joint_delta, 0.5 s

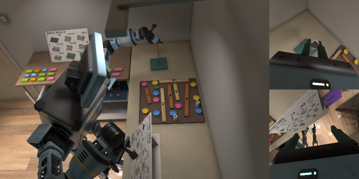R joints 143 42 -87 104 -63 106 -114, 431 -199 403, 0 0 -100, 0 -100 0, 110. L joints 134 121 -91 101 -123 71 36, 261 811 272, 37 59 -71, 84 -54 -1, 24. Torso joints 428. Base. Camera 727 -471 1274, -35 56 -75, 91 39 -12

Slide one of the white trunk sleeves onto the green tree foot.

R498500499501499498500500 L512522484473485483488491 T501
